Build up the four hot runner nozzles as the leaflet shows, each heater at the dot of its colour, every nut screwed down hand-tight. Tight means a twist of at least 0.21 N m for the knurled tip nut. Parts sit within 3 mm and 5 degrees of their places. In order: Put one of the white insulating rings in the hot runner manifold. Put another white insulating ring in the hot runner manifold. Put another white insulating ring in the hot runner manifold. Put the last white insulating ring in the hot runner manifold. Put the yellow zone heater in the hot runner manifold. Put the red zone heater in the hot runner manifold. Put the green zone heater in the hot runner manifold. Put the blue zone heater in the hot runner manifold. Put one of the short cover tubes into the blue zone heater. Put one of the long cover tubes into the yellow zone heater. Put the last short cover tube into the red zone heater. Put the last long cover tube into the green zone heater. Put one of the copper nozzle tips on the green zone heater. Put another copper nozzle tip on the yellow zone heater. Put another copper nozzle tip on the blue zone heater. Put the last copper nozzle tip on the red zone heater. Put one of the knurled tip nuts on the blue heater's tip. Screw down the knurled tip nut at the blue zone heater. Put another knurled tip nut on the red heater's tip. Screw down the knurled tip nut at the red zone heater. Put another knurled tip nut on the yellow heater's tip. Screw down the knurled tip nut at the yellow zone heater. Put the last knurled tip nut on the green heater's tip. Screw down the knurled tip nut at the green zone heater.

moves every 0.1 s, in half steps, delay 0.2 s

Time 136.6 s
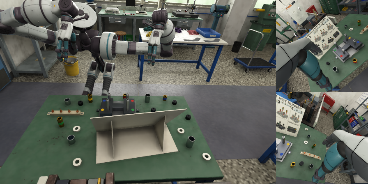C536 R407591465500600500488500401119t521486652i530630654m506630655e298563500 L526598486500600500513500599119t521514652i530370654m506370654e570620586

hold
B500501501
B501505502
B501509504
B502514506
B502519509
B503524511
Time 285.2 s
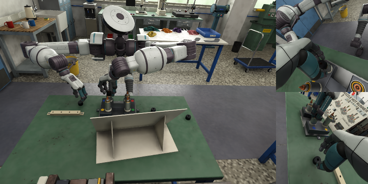C536 R413661453500600499582499442039t521529653i534588655m509588654e301619537 L462648453502600501591499458038t521471653i534413655m509412655e581582485

L501498503497428505500
L501498503498436503500
L501498503499440502500e480412548
L501498503497444501500e486442534
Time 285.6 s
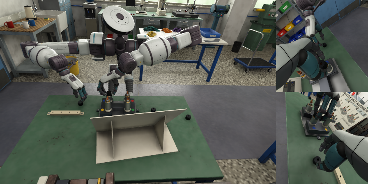C536 R413661453500600500582500442039t521529653i534588655m509588654e301619537 L462647453500600501599500516038t521471653i534413655m509412655e587565498

L501500503497448501500e497478517
L502502501498450499500e500492507
L500500500498450499500e496494502
L497500501498444499500e491498495
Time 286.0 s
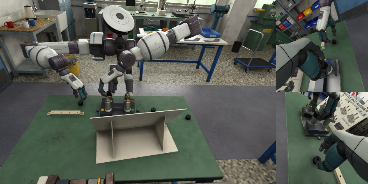C536 R413662453500600500582500442039t521529653i534588655m509588654e301619537 L462647454499600501585500552038t521471653i534413655m509412655e585553505

L497498501497438501500e493514481
L500500500497434498500e490530466
L500500500497426498500e482546449
L498502499498414499500e454538441
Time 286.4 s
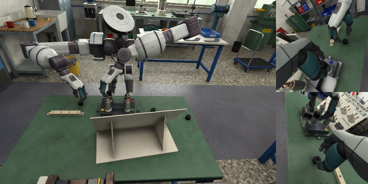C536 R413661453500600499582500442039t521529653i534588655m509588654e302619536 L462647454499600501558500582038t521471653i534413655m509412655e584554504

L497500498498402499500e426520438
L496498500499398497500e407518433
L496498502499394497500
L499502502500392496500
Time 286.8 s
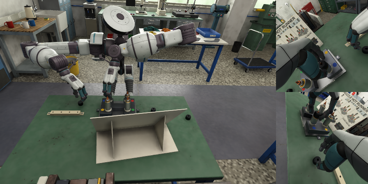C536 R413662453500600500582500442039t521529653i534588655m509588654e302619536 L462647453497600501499499600038t521471653i534413655m509412655e576561493

R500500500 L497500501500390496500e376474466
L497500501501390494500
L498498499501394494500e400490476
L498500499500408496500
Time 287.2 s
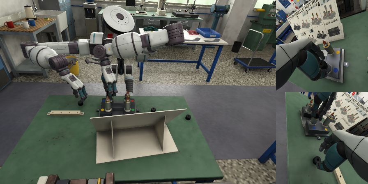C536 R413662453500600500582500442039t521529653i534588655m509588654e302619536 L462648453497600500430498572038t521471653i534413655m509412655e556561484

L499500497500428496500
L500502500502460497500
L502500501
hold
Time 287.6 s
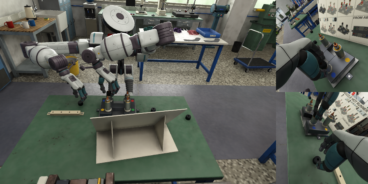C536 R413662453500600500582500442039t521529653i534588655m509588654e302619537 L462648453499600499402499520038t521471653i534413655m509412655e541560480

hold
Lt500499500i500502500m500503500
Lt500495500i500506500m500506500
L501500498500502500500t500492500i500509500m500509500
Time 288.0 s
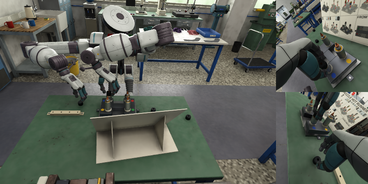C536 R413661453500600499582500442039t521529653i534588655m509588654e301619537 L462647453499600500402499518038t521471653i534413655m509413655e539561479

Lt500490500i500510500
L500500500500502500500t500492501i500505500m500505500
L499500502500506500500t500499499i500501499m500502499
L499502502500528500500t501493497i499503498m500504497
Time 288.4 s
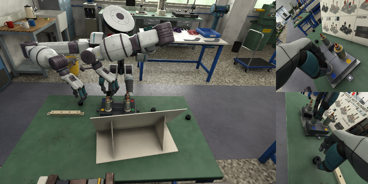C536 R413662453500600499582500442039t521529653i534588655m509588654e301619537 L462647453499600500402499519025t521466653i534421655m509420655e540561479

L499502502500554500500t501487495i499507497m500507496e529492511
L501500503500582500500t501486496i499508498m500508497
L501500503500600500500i499508498e576498521
L501500503499608502500
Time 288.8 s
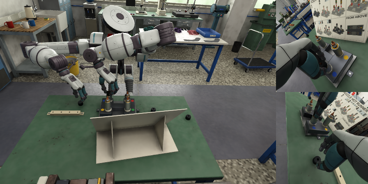C536 R413662453500600500582500442039t521529653i534588655m509588654e301619537 L462648453500600500410500544023t522464652i534420654m509420654e542560480

L501500503499610502500e616520529
L502500501501612503500
L502500501501612503500e630548537
L502500501501608503500
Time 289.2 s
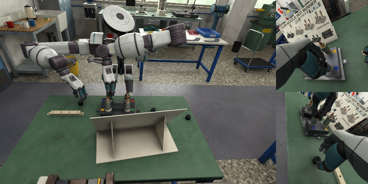C536 R413662453500600499582499442039t521529653i534588655m509588654e301619537 L462648454501600500465500593023t522464652i534421654m509420654e559562484

L502500501500602504500e612562539
L502500501501594506500
L502500501502586504500e574554529
L502500501502580504500
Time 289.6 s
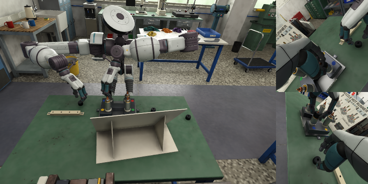C536 R413662453500600499582500442039t521529653i534588655m509588654e301619537 L462648454501600500537500593023t522464652i534421654m509420654e583572491

L500500500502576504500e539544512
L500500500502574504500
L500500500501572503500
L500500500502572501500
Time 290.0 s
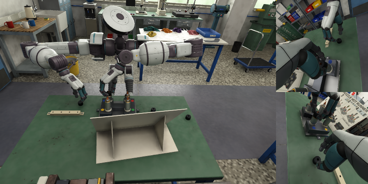C536 R413661453500600499582500442039t521529653i534588655m509588654e301619537 L462648454500600500581500559023t521464652i534421654m509420654e594582495

L500500500502572501500
L500500500502574501500e480562467
L500500500503582499500
L498500499501590498500e447556449
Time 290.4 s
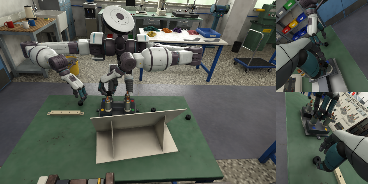C536 R413662453500600499582500442039t521529653i534588655m509588654e301619537 L462647454499600500599501512023t521464652i534421654m509421654e595594492

L498500499501600498500
L498500499501606498500e411536438
L498502499501610498500
L497500501501610498500e390512442
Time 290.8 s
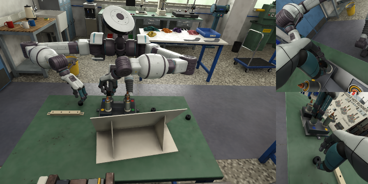C536 R413662453500600500582500442039t521529653i534588655m509588654e301619536 L462647453499600500586501449023t521464652i534421654m509421654e586606482

L497500501500612496500
L497500501499612494500e391490456
L496500500498612496500e398440470
L496500500498610496500e410380489
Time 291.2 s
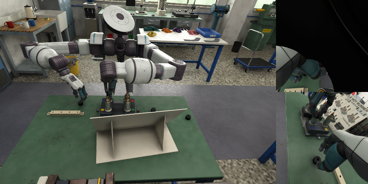C536 R413662453500600500582500442039t521529653i534588655m509588654e302619536 L462648453498600501526501403023t522465652i534422654m509421654e567611472

L497500501496610495500e412350505
L497500501496610495500e419364513
L497500501498602496500e438400516
L499500502498586496500e458432514
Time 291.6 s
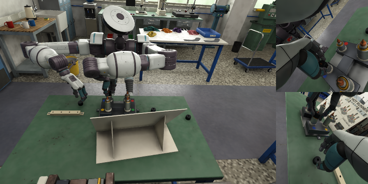C536 R413662453500600500582500442039t521529653i534588655m509588654e302619536 L462648453498600501451500413023t523465653i534421654m509422654e549593469

L500500500497558498500e475458510
L500500500497528498500
Lt498486497
hold
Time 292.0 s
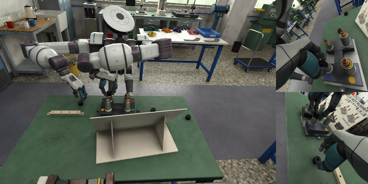C536 R413662453500600500582500442039t521529653i534588655m509588654e302619537 L462648453499600502414500449023t523464652i534421654m509422654e540578471

Lt498487497
Lt499494498i499504499m500503499
Lt501500500i500499500m500501500
Lt501501500m500499500
L500500500497498501500i500499500
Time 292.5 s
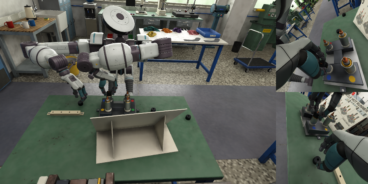C536 R413662453500600500582500442039t521529653i534588655m509588654e301619537 L462648453500600501413500450023t523465653i534421654m509421654e540577471

L499500497497480501500t500501500i500499500m500499500
L499500497498456499500t499501500i500499500m500498500e508498502
L502500497498428499500t499505500i500494500m500494500
L502500497500406500500i499494500m500492500e529498506
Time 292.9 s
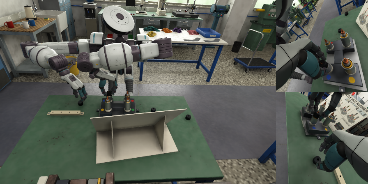C536 R413661453500600499582500442039t521529653i534588655m509588654e301619537 L461648453499600500418499443027t524466653i535418655m509419654e540577472

L504500498500392500500t499504500m500494500e549498512
L504498498500388500500t499502500m500498500
L503500499501388503500t499501500e591538512
L503502499501388503500e608564512
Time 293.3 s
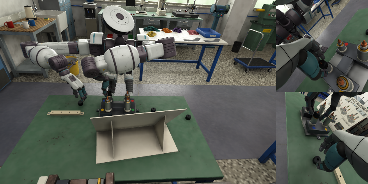C536 R413662453500600499582500442039t521529653i534588655m509588654e301619537 L461648453501600499470499405038t523471653i534412655m509412654e545577473

L506502499501388503500e617570520
L506500499501388503500t499500500
L504498500500388504500e607496554
L502498504500390504500e600468566
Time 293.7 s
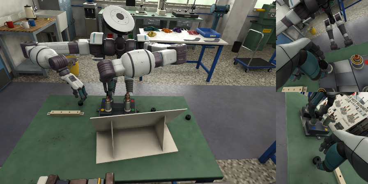C536 R413662453500600499582500442039t521529653i534588655m509588654e301619537 L462648453502600500546499411039t522472653i534412655m509412654e564586475

L502498504498392503500e586444574
L503498502498394503500
L502500501498404503500e540414572
L502498501497420505500e516404566
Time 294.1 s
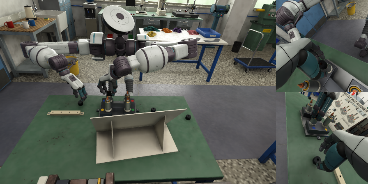C536 R413661453500600499582499442039t521529653i534588655m509588654e301619537 L462648453502600501595498468039t521472653i534412655m509412654e582580487

L502498501498434503500
L502498501496438502500e485410552
L501500503497442501500e482430541
L501500503497448501500e491462525
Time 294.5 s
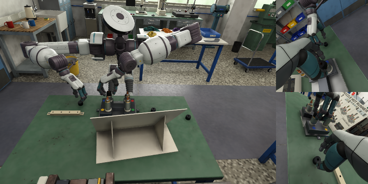C536 R413661453500600500582500442039t521529653i534588655m509588654e301619537 L462648453500600501598500522039t521472653i534412655m509412654e586562500

L501500503498450499500e500486512
L500498500497450501500e500494504
L500500500497448501500e493494500
L500500500497442501500e492504490
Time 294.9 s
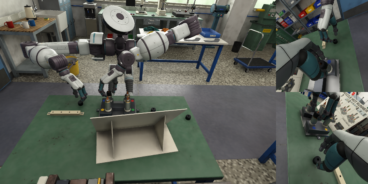C536 R413662453500600500582500442039t521529653i534588655m509588654e301619537 L462648454500600501582499557039t521472653i534412655m509412654e584553505

L499500502498436499500e492524474
L497500501498432499500e488540458
L498500499498420499500e470550442
L498500499498408499500e438524441
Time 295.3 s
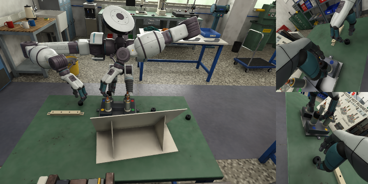C536 R413661453500600499582500442039t521529653i534588655m509588654e301619537 L462648454499600501552500585039t521472653i534412655m509412654e583555503

L497500501499400497500e417522433
L494498501498396496500e399510435
L497502501499392497500
L498500499500390496500e376476461
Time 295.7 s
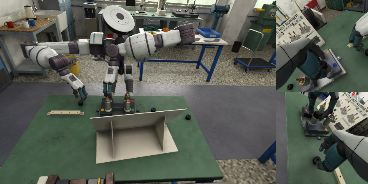C536 R413661453500600499582500442039t521529653i534588655m509588654e302619536 L462648454498600501490499600039t521472653i534412655m509412654e574562491

L498500499500390496500
L497498501499390494500e389484474
L498502499500400496500
L499500497502416497500e434500485
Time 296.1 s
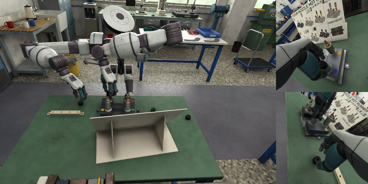C536 R413661453500600500582500442039t521529653i534588655m509588654e302619536 L462648453497600500424498565039t521472653i534412655m509412654e553561483

L501500498502444497500
hold
hold
hold
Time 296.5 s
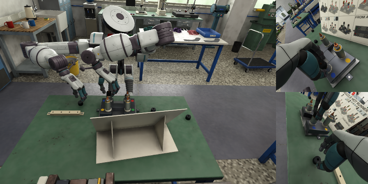C536 R413662453500600500582500442039t521529653i534588655m509588654e302619537 L462648453499600499402499519039t521472653i534412655m509412654e540560480

Li500501500m500501500
Lt500496500i500504500m500504500
L500500500500502500500t500493500i500507500m500508500
L500500500t500490500i500510500m500510500
L500500500500502500500t500499500i500501500m500501500
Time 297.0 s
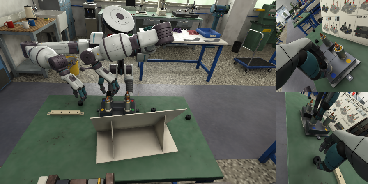C536 R413662453500600499582500442039t521529653i534588655m509588654e301619537 L462648453500600500402500519037t521471653i534413655m509414654e539560479

L500500500500506500500t500498499i500500499m500501499
L499502502500528500500t501493498i499502499m499503498
L501502503500554500500t501488497i499506499m499506498
L502500501500580500500i499505499e554496515
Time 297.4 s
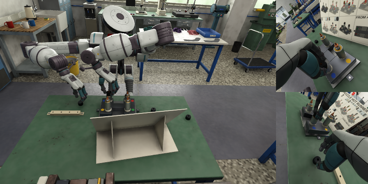C536 R413662453500600499582500442039t521529653i534588655m509588654e301619537 L462648453500600500402500521027t521466653i534418654m509418655e539560479

L503500502500598500500t500490497i499506498m500506497
L503500502500608500500t500489497m500505498e597508525
L502500501499612502500t500487497i499508498m500507498
L502500501501612503500e626530535
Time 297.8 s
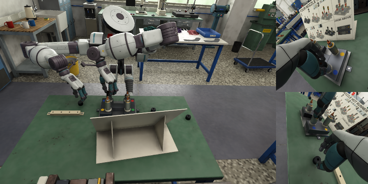C536 R413662453500600499582499442039t521529653i534588655m509588654e301619537 L462648453500600500425500566023t522463652i533420654m508420654e549560482

L503500502501610503500t500487497
L502500501501608503500e626556540
L503500499501604503500
L503500499500594504500e596560535
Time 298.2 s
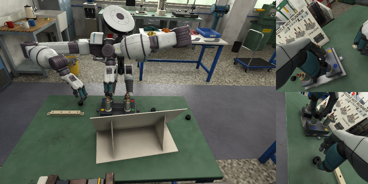C536 R413662453500600499582499442039t521529653i534588655m509588654e301619537 L462648454501600501493500600022t522463652i533420654m509420654e571566488

L503500499501586506500
L501500498502580504500
L501502498502576504500e540552511
L501502498502574504500
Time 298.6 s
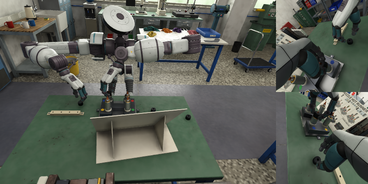C536 R413661453500600499582499442039t521529653i534588655m509588654e301619537 L462648454501600500557500582022t522463653i533420654m509420654e590577494

L500500500503572502500t499487496
L498500499502572501500e503560480
L498502499502572501500
L499500497502574501500e480560467
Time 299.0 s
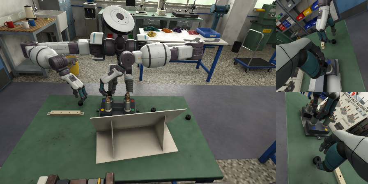C536 R413661453500600499582500442039t521529653i534588655m509588654e301619537 L462648454500600500591500542022t522463653i533420654m508420654e596587494

L499500497503582499500
L498502499503590499500e447558449
L498500499503600499500
L498500499503606499500e409538437
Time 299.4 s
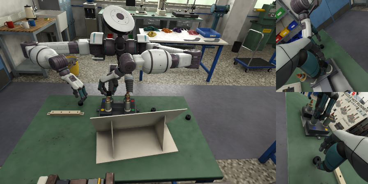C536 R413662453500600499582500442039t521529653i534588655m509588654e302619537 L462648454500600499600500491022t521464652i533421654m508421654e592600488

L497502498501610498500
L496500500502610497500e390514442
L496500500500612496500e387506447
L496500500500612496500e391490456
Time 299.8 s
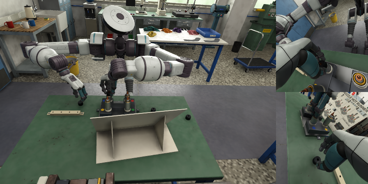C536 R413661453500600499582500442039t521529653i534588655m509588654e302619536 L462648453498600499568501427022t521464652i533421654m509421654e577609477

L494500501500612496500e398442470
L494500501499612494500e407388487
L494500501496612495500e412352505
L496500502498610496500e419364513
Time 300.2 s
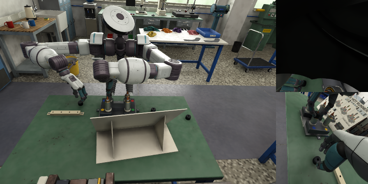C536 R413662453500600500582500442039t521529653i534588655m509588654e302619536 L462648453498600501497501400022t521464652i533421654m509421654e557607469

L498498503498600496500e437400515
L499500502498586496500e455436512
L499500502498560496500e473460509
hold
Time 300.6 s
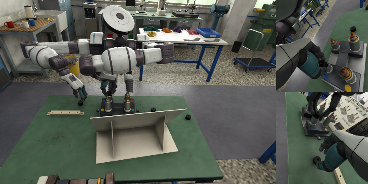C536 R413662453500600500582500442039t521529653i534588655m509588654e302619537 L462648453499600501429500429022t522464652i533421654m509421654e543582470

L499500502498508499500t497487496
hold
hold
Lt498487497m500505498
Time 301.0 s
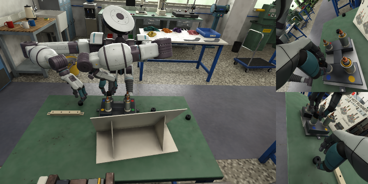C536 R413662453500600500582500442039t521529653i534588655m509588654e301619537 L462648453500600501413500451022t522464652i533421654m509421654e540578471

L499498502498498499500t499494499i500503499m500503499
Lt501500500i500499500m500501500
L499500502498498499500t500501500m500499500
L499500502498494499500
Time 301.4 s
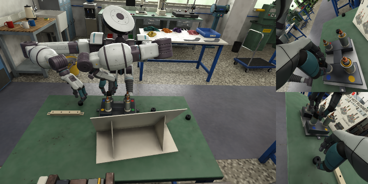C536 R413662453500600500582500442039t521529653i534588655m509588654e301619537 L462648453499600500413500451023t522464653i534421654m509421654e540578471

L500500500498472499500t499501500i500499500m500499500e502498501
L499500497500444500500i500499500m500498500
L502500497500416500500t500505500i500495500m500494500e523500505
L502500497500400500500t500506500i500494500m500493500e537498509
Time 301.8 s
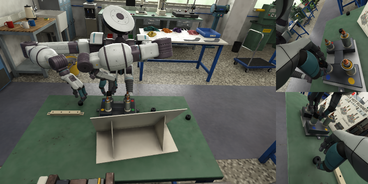C536 R413662453500600499582500442039t521529653i534588655m509588654e301619537 L462648453500600500420500440027t522466653i534418654m509419654e540577471

L504498498499390502500t500505500i500494500m500495500e559496515
L503500499501388503500t500502500i500498500
L506500499501388503500e600548512
L504500500502390504500e616580513
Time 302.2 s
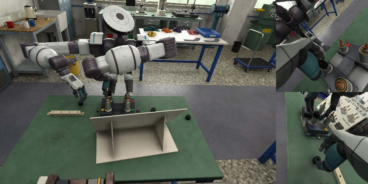C536 R413662453500600499582500442039t521529653i534588655m509588654e301619537 L462648453501600499478499403039t521472653i534412654m509413654e546577473

L506502499502388504500
L504500500501388503500
L502496501501388503500e603484558
L501496503500390504500e596464569
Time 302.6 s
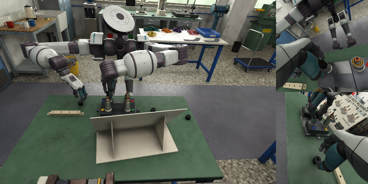C536 R413662453500600500582500442039t521529653i534588655m509588654e301619537 L462648453501600500553499415039t521472653i534412654m509412654e567587476

L503500502498392503500e579440574
L503500502498398503500e557422575
L501498503498412503500e530408570
L501498503498426503500
